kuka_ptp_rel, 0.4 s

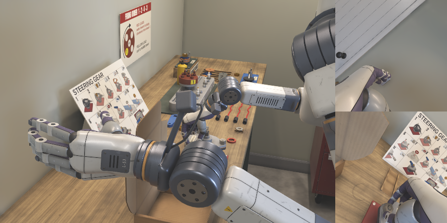R joints 8 30 -28 106 17 -63 23, 503 -182 106, 0 1 -100, 98 21 0, 5, tips 15 33 124, 15 62 125, 7 44 67, -10 40 59, -21 39 53. L joints -33 18 49 135 54 -24 75, 399 467 458, 91 -40 3, -40 -91 -9, 96, tips 15 12 123, 21 -106 124, 4 -106 125, -13 -107 122, -28 -104 102. Torso joints 927. Base. Camera -19 886 725, 46 -79 -39, -86 -51 2

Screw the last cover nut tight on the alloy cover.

R: PTP_REL {A1 -0.09, A2 -0.43, A3 0.00, A4 0.22, A5 -1.11, A6 -0.76, A7 1.17}
R: GRIP(0.0)
R: SET_thumb({thumb_x 0.9, thumb_y 1.4, thumb_z -0.5})
R: SET_middle({middle_x 0.1, middle_y 0.1, middle_z -3.0})
R: SET_ring({ring_x 0.2, ring_y 1.0, ring_z -2.3})
R: SET_little({little_x -0.4, little_y 1.2, little_z -1.2})
L: PTP_REL {A1 -0.18, A2 0.09, A3 0.09, A4 -0.09, A5 0.24, A6 0.18, A7 -0.06}
